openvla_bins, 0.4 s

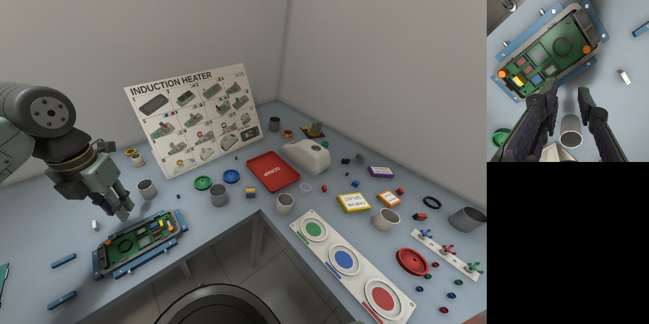R -290 107 420, 1 73 68, -100 -2 3, 25. Base. Camera 467, 0 -73 -68

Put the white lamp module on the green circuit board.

78 131 127 128 205 199 53 128 128 128
